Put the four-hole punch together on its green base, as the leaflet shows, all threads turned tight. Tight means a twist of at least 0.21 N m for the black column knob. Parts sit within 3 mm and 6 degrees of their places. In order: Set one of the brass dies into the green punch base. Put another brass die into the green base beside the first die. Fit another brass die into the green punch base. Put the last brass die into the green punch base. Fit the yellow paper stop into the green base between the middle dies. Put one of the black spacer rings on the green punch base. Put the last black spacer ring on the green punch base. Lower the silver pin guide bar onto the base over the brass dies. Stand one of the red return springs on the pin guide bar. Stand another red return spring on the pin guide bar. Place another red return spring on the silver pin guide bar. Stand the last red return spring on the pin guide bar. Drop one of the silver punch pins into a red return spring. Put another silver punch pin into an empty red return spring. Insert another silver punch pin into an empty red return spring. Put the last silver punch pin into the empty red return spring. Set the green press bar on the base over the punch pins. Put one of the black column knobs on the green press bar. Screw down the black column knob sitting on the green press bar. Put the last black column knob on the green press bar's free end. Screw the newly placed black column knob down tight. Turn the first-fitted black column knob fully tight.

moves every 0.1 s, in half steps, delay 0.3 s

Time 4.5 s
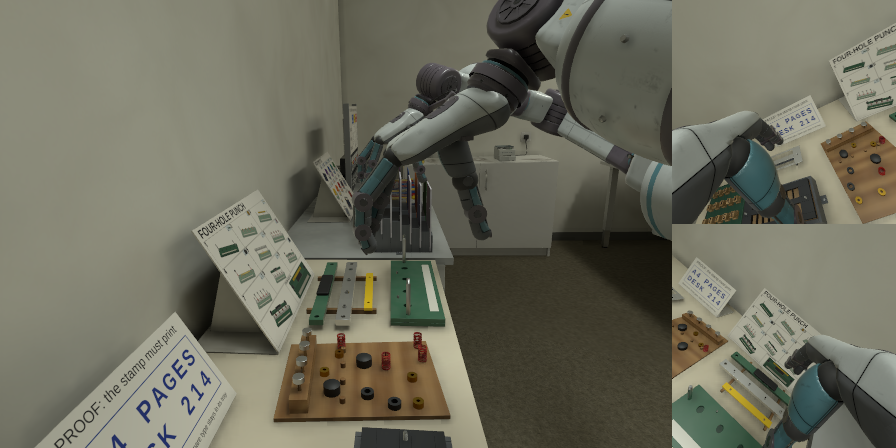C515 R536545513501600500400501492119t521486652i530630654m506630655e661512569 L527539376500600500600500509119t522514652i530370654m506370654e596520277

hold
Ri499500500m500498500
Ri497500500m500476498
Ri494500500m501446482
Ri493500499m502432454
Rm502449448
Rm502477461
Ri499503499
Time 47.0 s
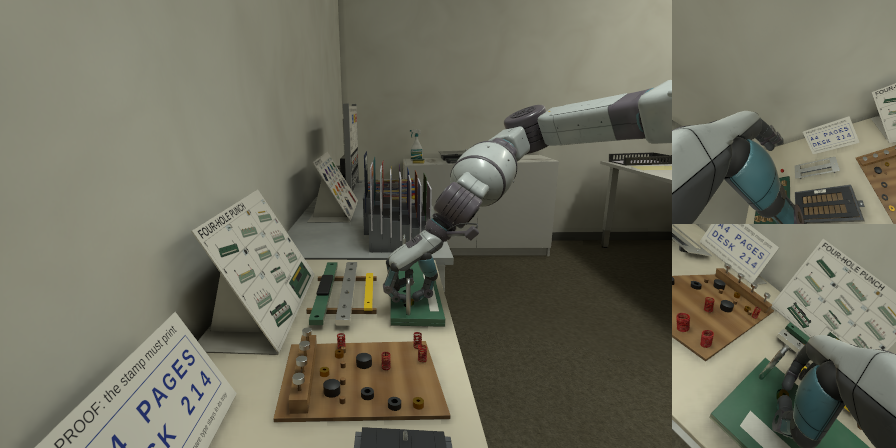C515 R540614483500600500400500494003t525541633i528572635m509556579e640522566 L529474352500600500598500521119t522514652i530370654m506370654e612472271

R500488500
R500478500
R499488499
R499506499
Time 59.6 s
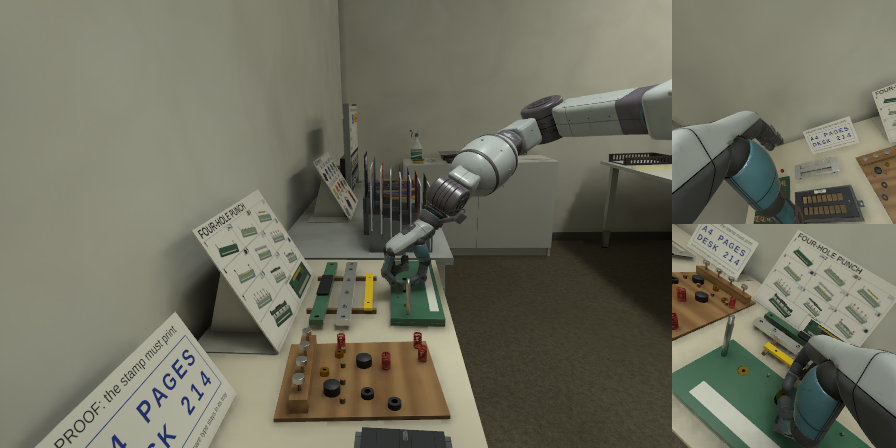C515 R542613502501599490400500494002t524541634i527572636m509556578e655516571 L529474351500600500598500521119t522514652i530370654m506370654e612472271

R499506501
hold
R501502501
R502502504
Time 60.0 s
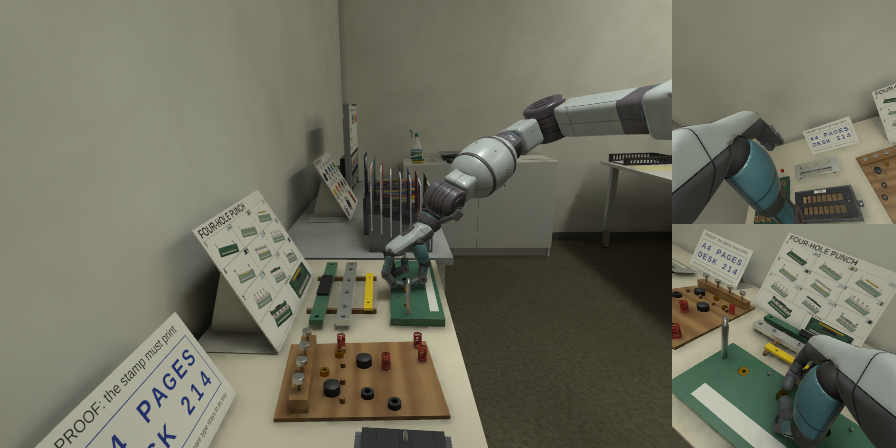C515 R542615503501598479400500494002t524541634i527572636m509556578e657516572 L529474352500600500598500521119t522514652i530370654m506370654e612472271

hold
R500504500501500501500
R500504497513500501500
R500504494523500502500
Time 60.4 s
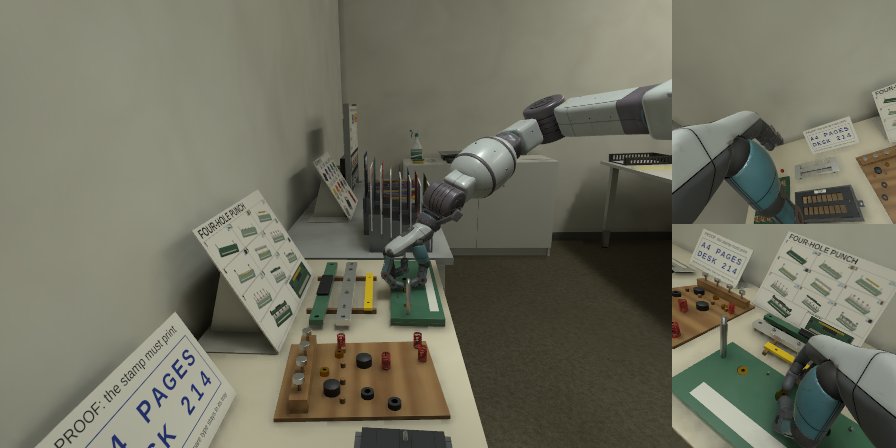C515 R542615503501598479400500494002t524541634i527572636m509556578e657516572 L529474352500600500598500521119t522514652i530370654m506370654e612472271

R500502494528500502500
R500500494527502501500
R498500496517502500500
R500500497507500501500
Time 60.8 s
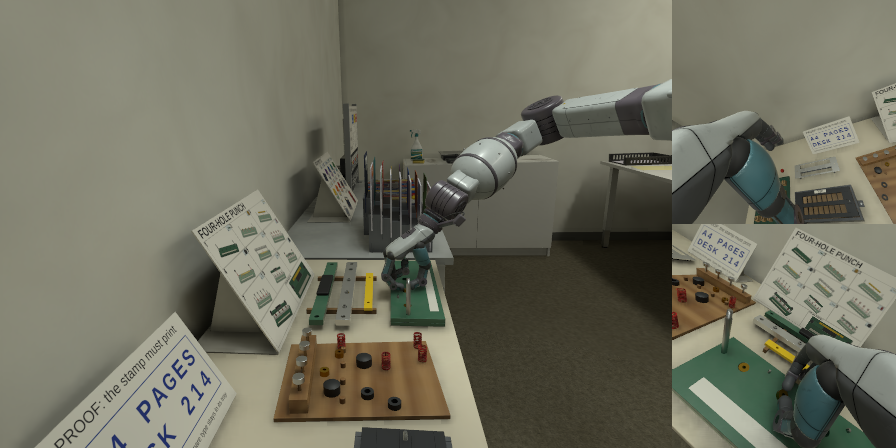C515 R542616503500599490400499494002t524541634i527571636m509556578e655517571 L529474352500600500598500521119t522514652i530370654m506370654e612472271

hold
hold
hold
hold
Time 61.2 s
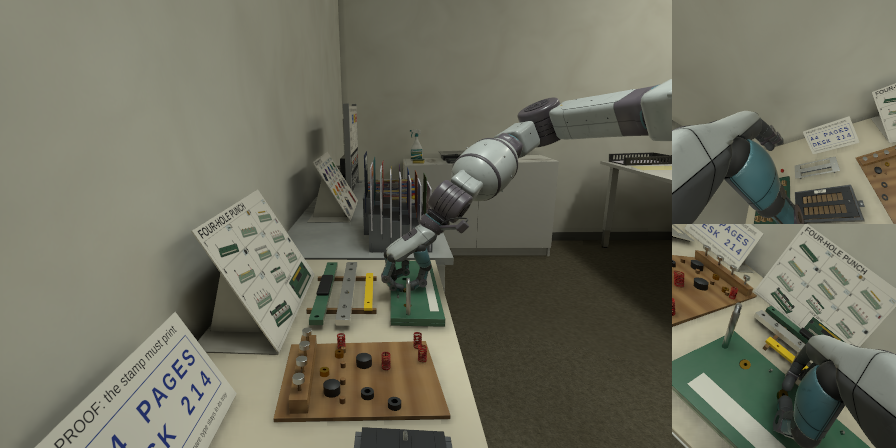C515 R542616503499600500400499494002t524541634i527571636m509556578e652518570 L529474352500600500598500521119t522514652i530370654m506370654e612472271

R499500499
R500498497
R500500497499500499500
R501500499490500499500
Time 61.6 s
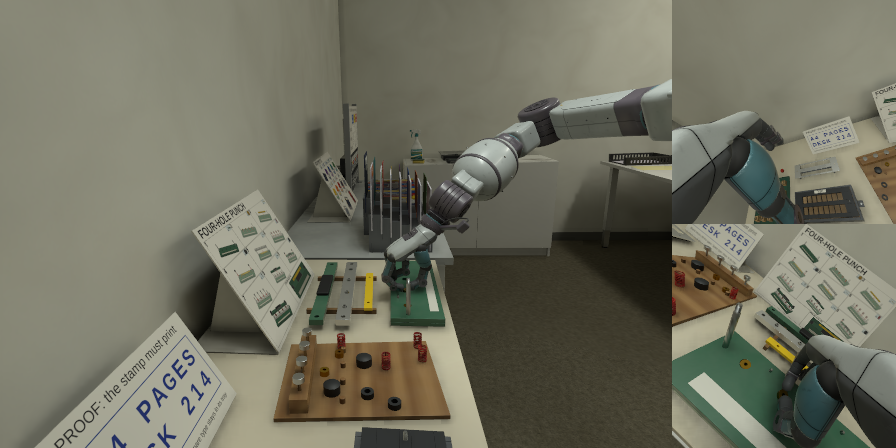C515 R542616503499600500400499494002t524541634i527571636m509556578e652518570 L529474352500600500598500521119t522514652i530370654m506370654e612472271

R500500500482500499500
R500500503477500498500
R500502503477500498500
R499502501484500499500
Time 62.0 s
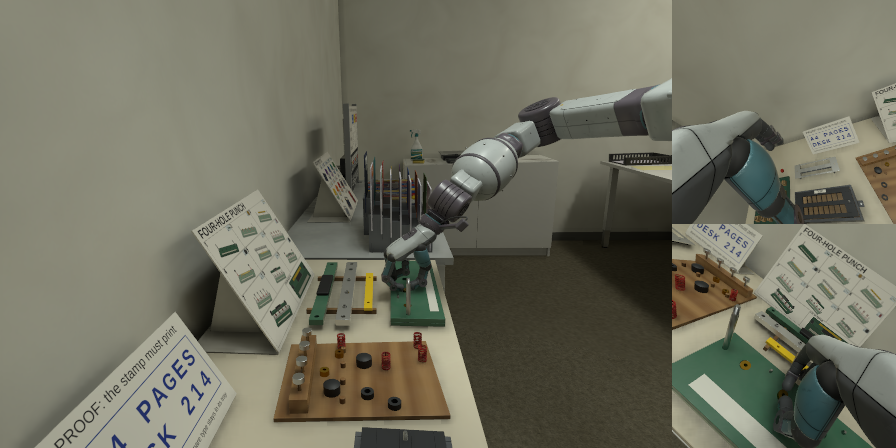C515 R542616503500600496400500494002t524541634i527572636m509556578e653518571 L529474352500600500598500521119t522514652i530370654m506370654e612472271

hold
hold
Rt501507497i501493497
Rt500503499i500498499
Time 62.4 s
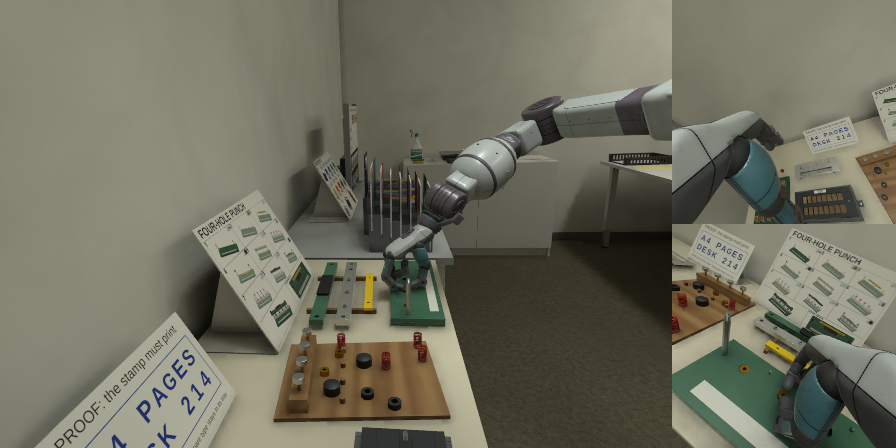C515 R542616503501599483400500494002t523541634i527571636m509556578e656517571 L529474352500600500598500521119t522514652i530370654m506370654e612472271

Rt500499500i500501500
hold
Rt500498500i500501500
Rt500497500i499504500m500499503
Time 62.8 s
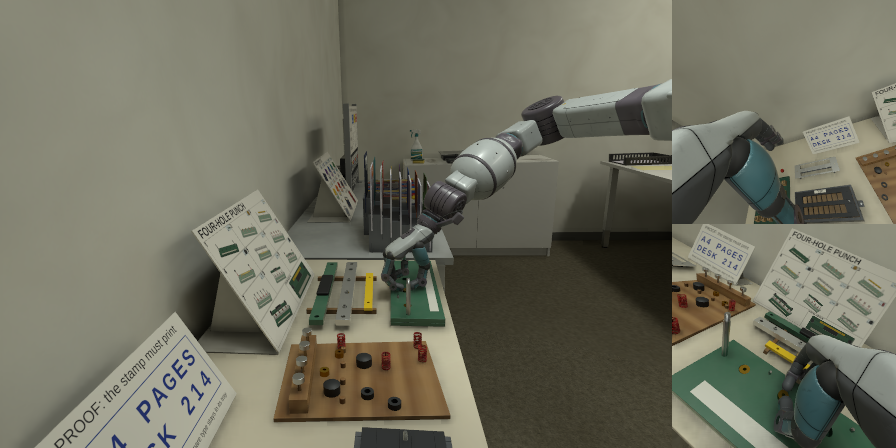C515 R542616502501599483400500494002t523541634i527572636m509556578e656517571 L529474352500600500598500521119t522514652i530370654m506370654e612472271

Ri499505500m500499507
Rt501500499m500500507
Rm500500508
Rm500500507
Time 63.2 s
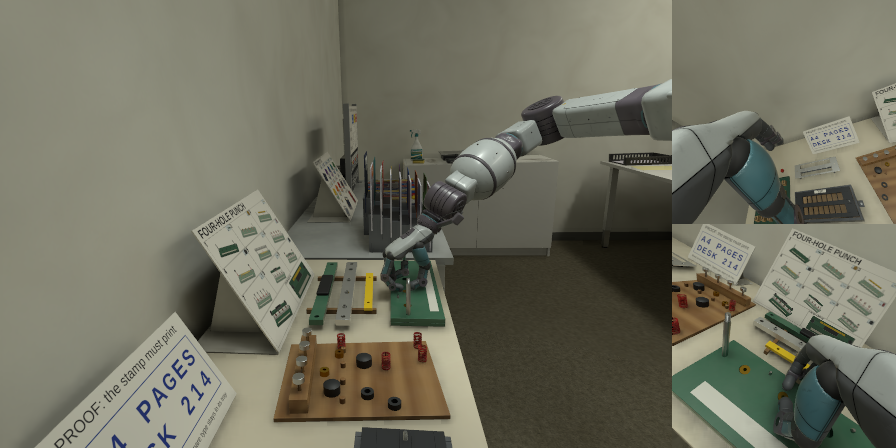C515 R542616502501599483400500494005t523539634i527574636m509555580e655517571 L529474351500600500598500521119t522514652i530370654m506370654e612472271

Rm500500506
Rm500500504
hold
hold
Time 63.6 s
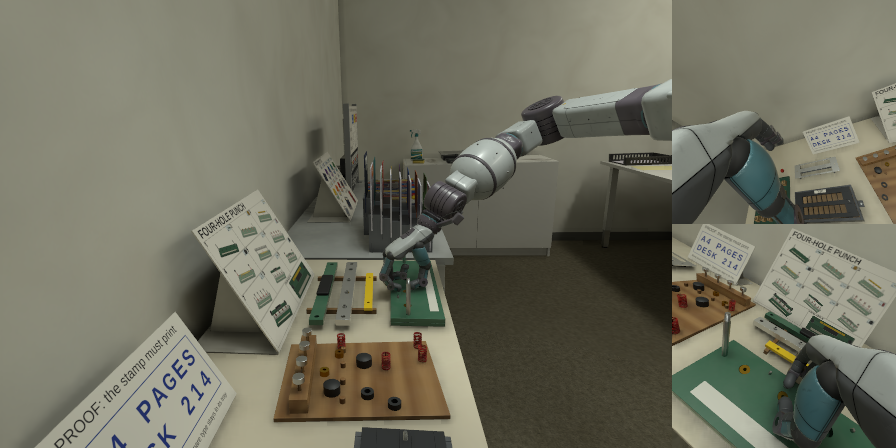C515 R542616502501599483400500494006t524539633i526577636m509554590e656517571 L529474352500600500598500521119t522514652i530370654m506370654e612472271

R498482496500496500500t500497500i500503499
R494464489501490501500t500496500i499504499
R483462475503478500500
R475472462503468500500i500502500
R469480457503464500500
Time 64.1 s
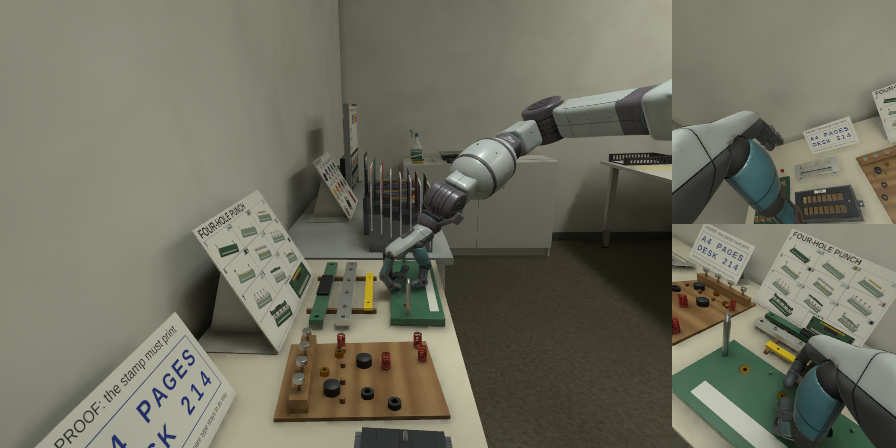C515 R542615502501599483400500493007t524539633i526578636m509554592e656517571 L529474352500600500598500521119t522514652i530370654m506370654e612472271

R469486454503464500500e452504484
R468486455503462500500
R471486455504462501500
R472490454503462503500
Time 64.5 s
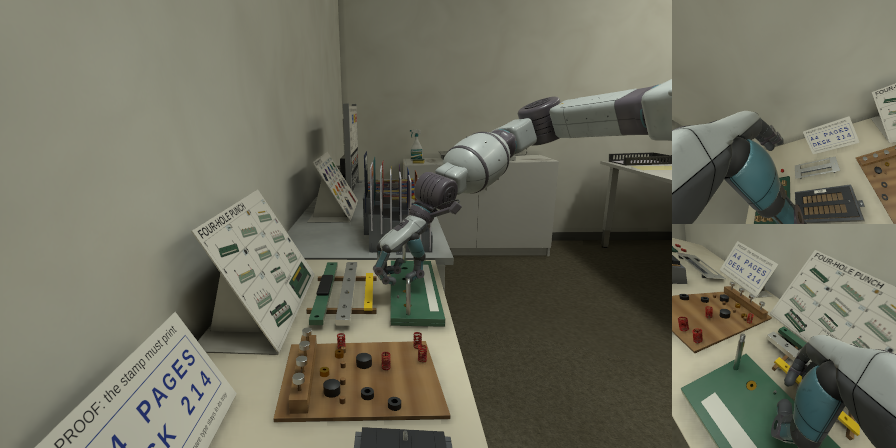C515 R537609495504599486404500473012t524535633i526581635m509554592e651517570 L529474351500600500598500521119t522514652i530370654m506370654e612472271

R472492454501462501500
R471492455501462501500
R471492455503462503500
R471494455503462503500e446510470
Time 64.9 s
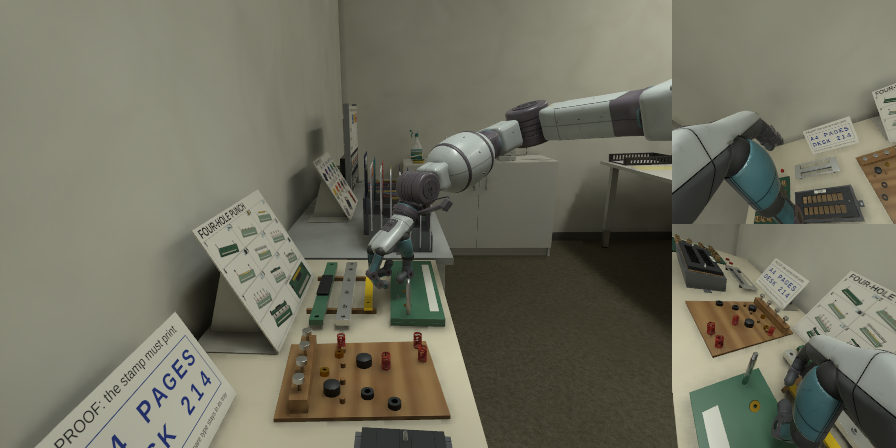C515 R531606486506599490415500448012t524535633i526581635m509554592e640519566 L529474352500600499598500521119t522514652i530370654m506370654e612472271

R471494455503464503500e441508466
R471494455501464501500
R474494455501462501500
R474496455501462501500
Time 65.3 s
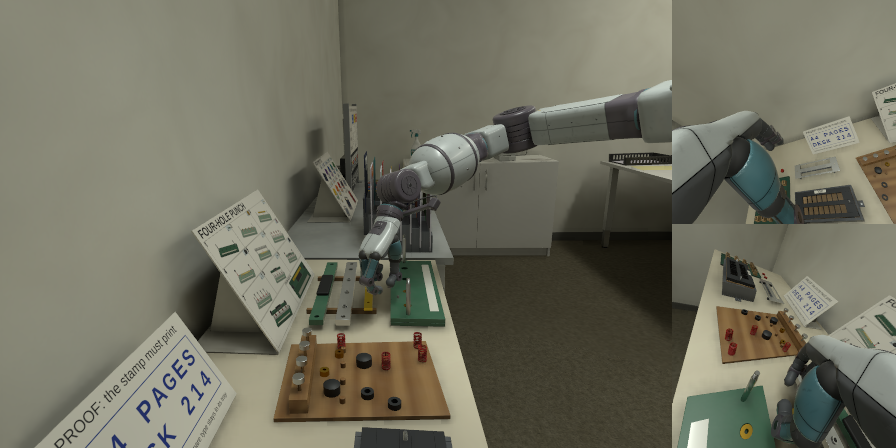C515 R525605477507600493433500426012t524535633i526581635m509554592e628522560 L529474352500600499598500521119t522514652i530370654m506370654e612472271

R471496455503462503500
R471496455502462504500
R472498454502464504500e442510450
R472498454500464503500e445510447
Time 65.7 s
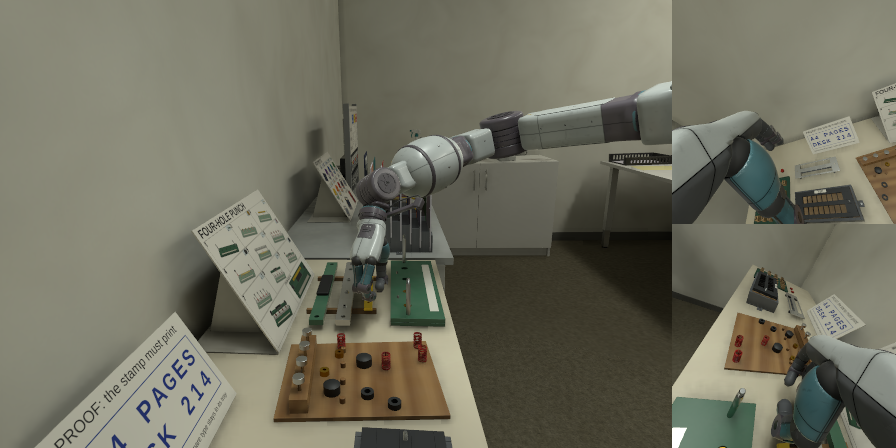C515 R519604468507600496455500411012t524535633i526581635m509554592e616525552 L529474352500600499598500521119t522514652i530370654m506370654e612472271

R471498455501462501500e441508440
R472498457503462503500
R474500455502464504500
R471500455500464503500
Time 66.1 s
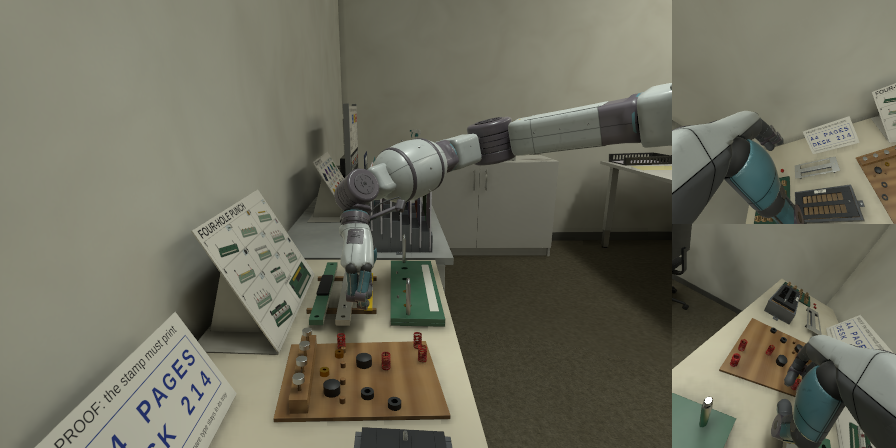C515 R513603458505600499481500402012t524535633i526581635m509554592e604528542 L529474352500600499598500521119t522514652i530370654m506370654e612472271

R472504457500462503500
R471504455502462504500
R471504455502464504500
R472506457501464501500e452498418
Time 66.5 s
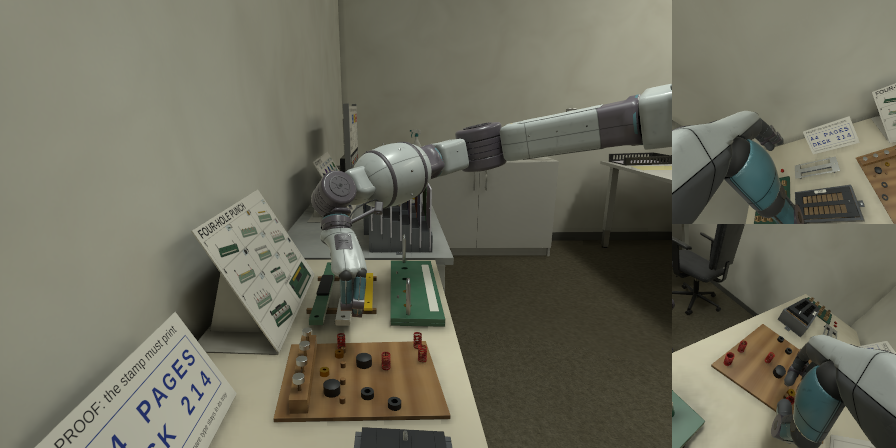C515 R506603449503600500509500400012t524535633i526581635m509554592e593530529 L529474352500600499598500521119t522514652i530370654m506370654e611472271

R475510459501466501500
R482518469500474503500
R490524482501486501500
R494518494501494501500
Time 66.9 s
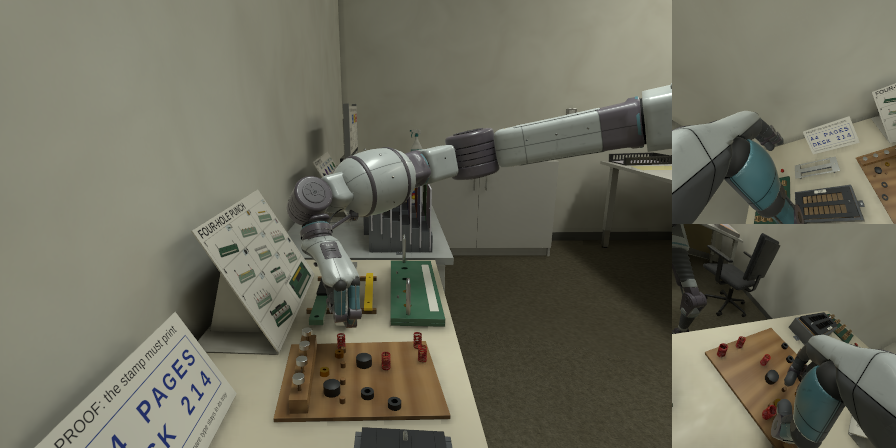C515 R500604440501600500536500407012t524535633i526581635m509554592e583532513 L529474352500600499598500521119t522514652i530370654m506370654e612472271

hold
hold
hold
R503516500
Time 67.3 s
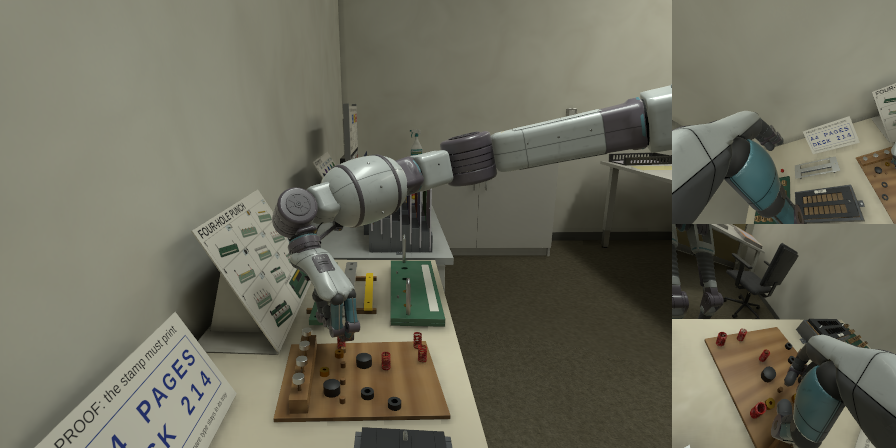C515 R497608436500600500548500412012t524535633i526581635m509554592e578534503 L529474351500600500598500521119t522514652i530370654m506370654e612472271

R506534500
R506546500
R503542500
R500532500e498510493
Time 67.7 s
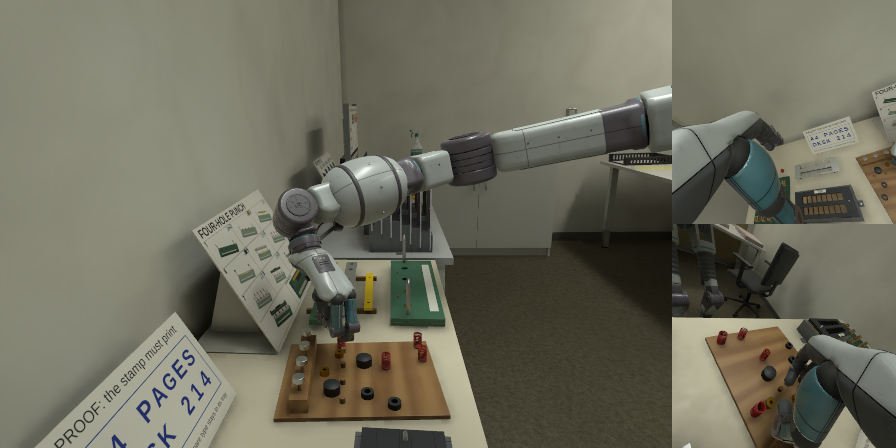C515 R497608436500600500548500412012t524535633i526581635m509554592e579534503 L529474352500600500598500521119t522514652i530370654m506370654e612472271

R501524501e498504496
R500512500
hold
hold
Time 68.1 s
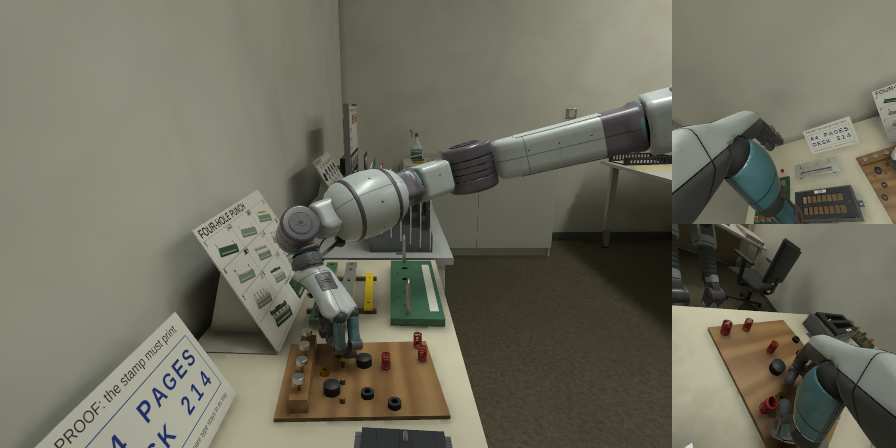C515 R498617436500600500548500412012t524535633i526581635m509554592e579538502 L529474352500600500598500521119t522514652i530370654m506370654e612472271

Rt500501500i500498500
Rt500505500i500495500
hold
Ri500495500
Ri500495500
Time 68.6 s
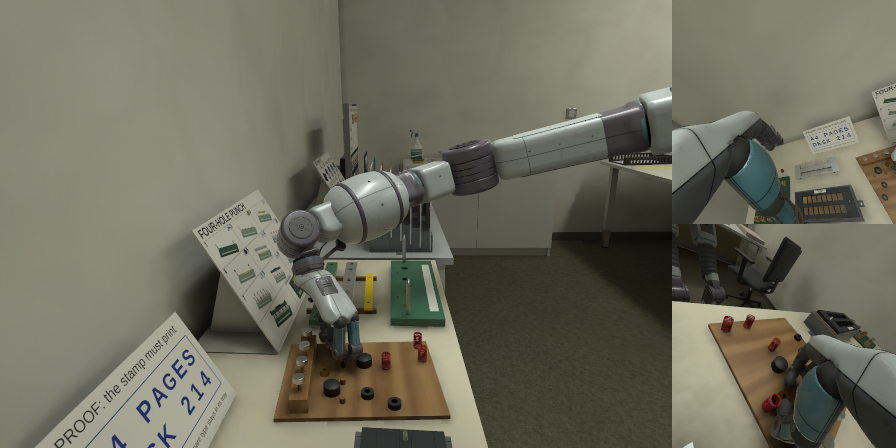C515 R498619436500600500548500412012t524535633i526581635m509554592e579538501 L529474352500600500598500521119t522514652i530370654m506370654e612472271

Ri500495500
Rt500502500i501495500
Rt500503500i501495500
Rt500500499i500499500
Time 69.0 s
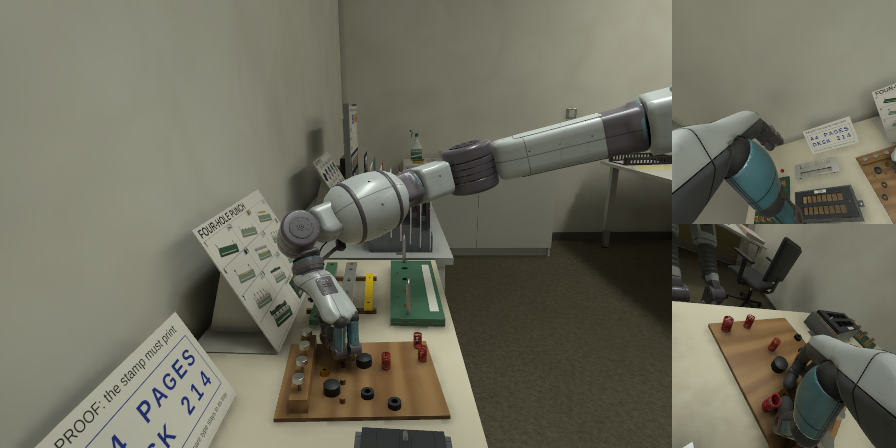C515 R498619436500600500548500412005t524540633i526576635m509554592e579538501 L529474352500600500598500521119t522514652i530370654m506370654e612472271

Rt501503498i501497498m500500498
Rt501507497i501494496m500499496
Rt501508497i501493496
Rt501509497i501492496m500500496
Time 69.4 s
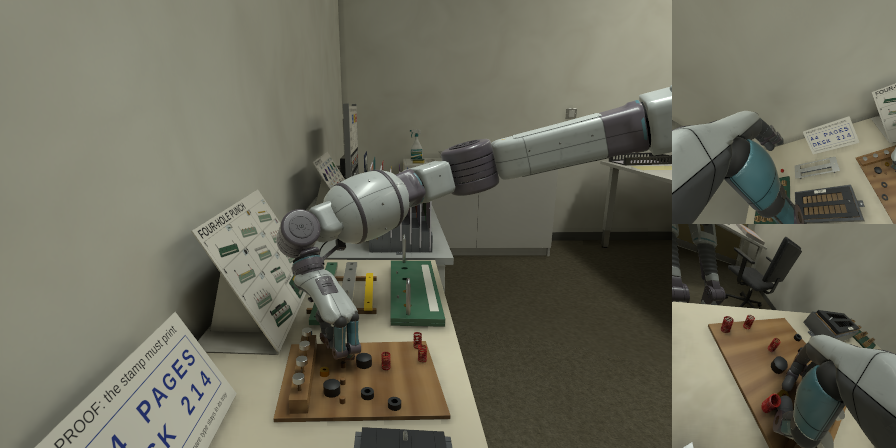C515 R498619436500600500548500412002t524540634i527572636m509554592e579538501 L529474351500600500598500521119t522514652i530370654m506370654e612472271

Rm500500496
Rm500500496
Rt501509496m500500496
hold
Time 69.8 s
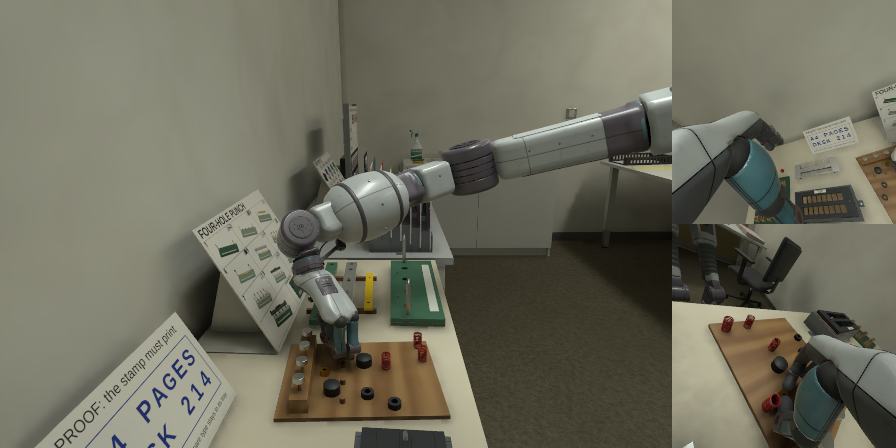C515 R498619436500600500548500412002t524540633i527572635m509554588e579538501 L529474352500600500598500521119t522514652i530370654m506370654e612472271

R500498500m500500496
R500480503500502500500
R503458508500504500500
R513442527500516500500m500501498
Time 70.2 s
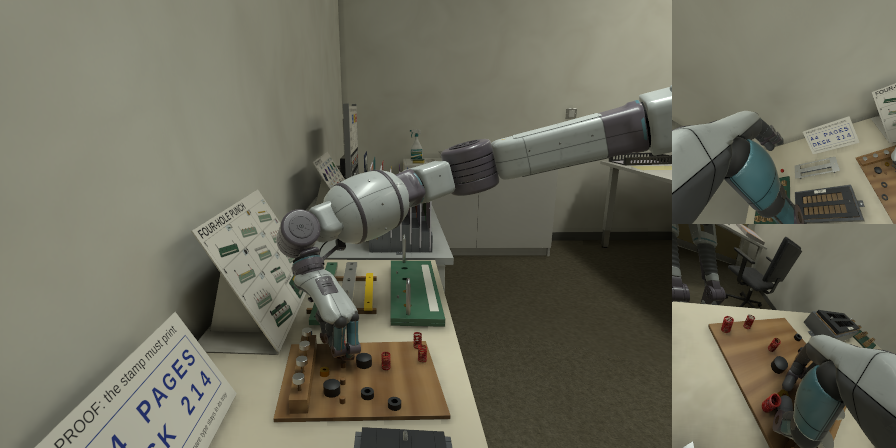C515 R498619436500600500548500412002t524540633i527572635m509554583e579538501 L529474352500600500598500521119t522514652i530370654m506370654e612472271

R525440543500528500500
R528450557497536500500e552474602
R529466559497538500500e554476596
R529480559499540499500e558482589
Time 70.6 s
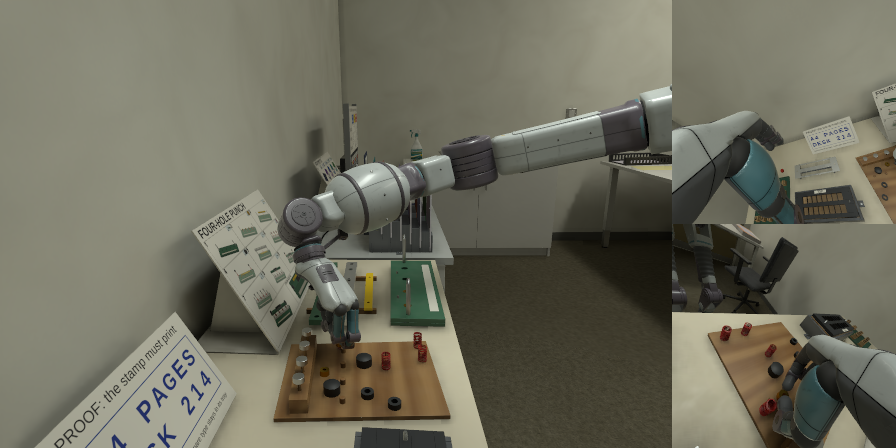C515 R499612438500600501543501410002t524540633i527572635m509554580e581535507 L529474351500600500598500521119t522514652i530370654m506370654e612472271

R531484557499538499500e561486584
R529486559497538500500e562486579
R529490559497538500500e562484574
R529494559497538500500
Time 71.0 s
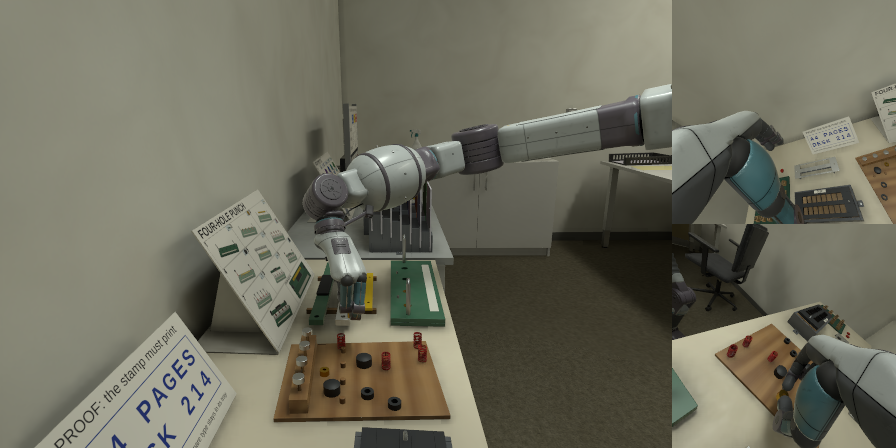C515 R506604450500600501517501401002t524540633i527572635m509555579e592530527 L529474352500600500598500521119t522514652i530370654m506370654e612472271

R531494557497538500500
R531496560500538500500
R529498559500538500500
R531498557497538500500
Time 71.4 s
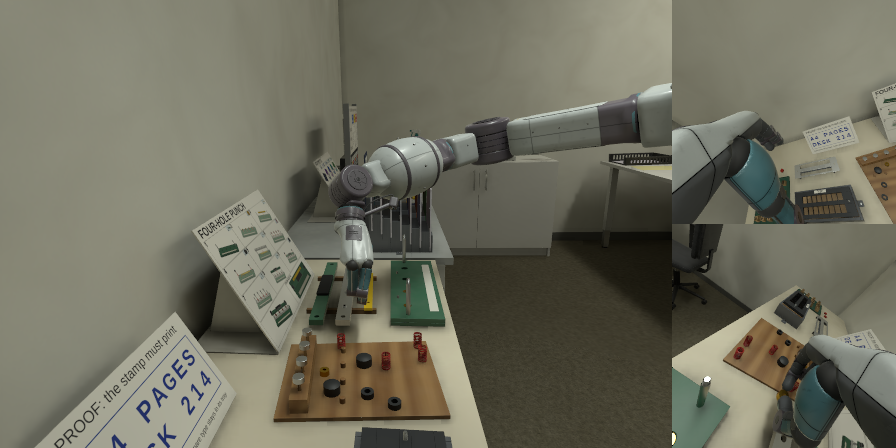C515 R512601462500600501489501401002t524540633i527572635m509555579e606527543 L529474352500600500598500521119t522514652i530370654m506370654e612472271

R531500557497538500500
R529500559500538500500
R529502559500538500500e564474540
R529504559500538500500
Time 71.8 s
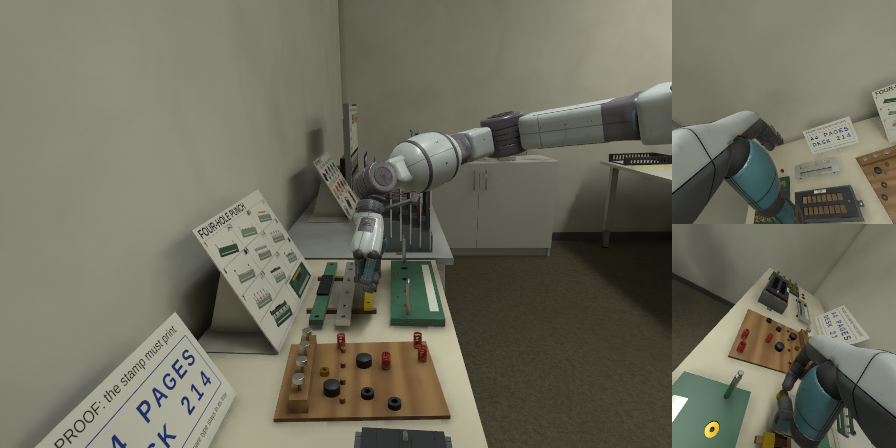C515 R519601474500600500462500408002t524540633i527572635m509555579e620524555 L529474351500600500598500521119t522514652i530370654m506370654e612472271

R528504557500538500500
R531506557500538500500
R531506557499538501500
R531506557499538501500
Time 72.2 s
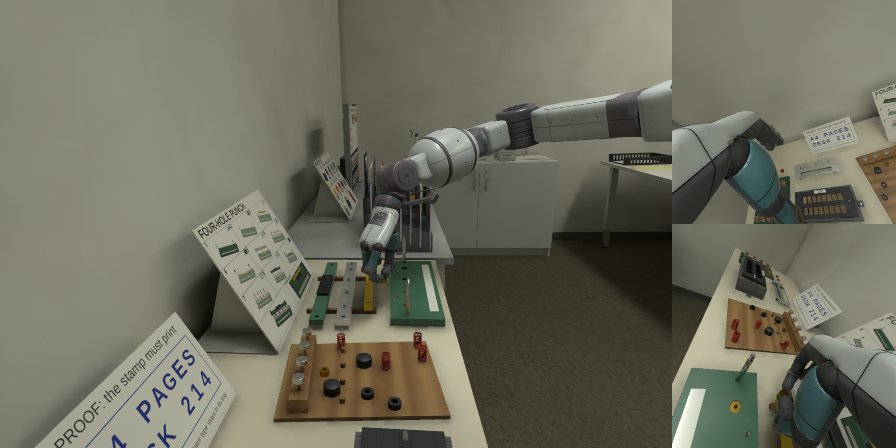C515 R525601487500600500437500422002t524540633i527572635m509555579e634519563 L529474352500600500598500521119t522514652i530370654m506370654e612472271

R531508557500538500500
R529510559500538500500
R528512557500538500500
R528512557500538500500
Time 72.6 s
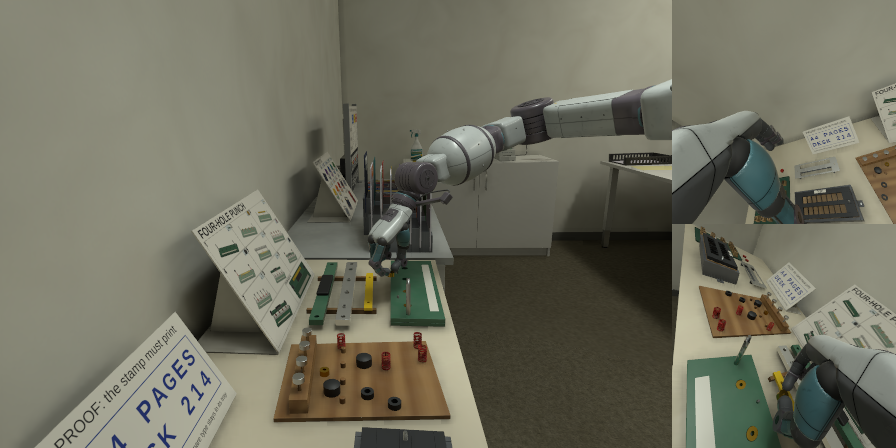C515 R532602499500600500418499443002t524540633i527572635m509555579e647516569 L529474352500600500598500521119t522514652i530370654m506370654e612472271

R529514559500538500500
R531520557500536500500
R527522553501534499500
R519530538501526499500
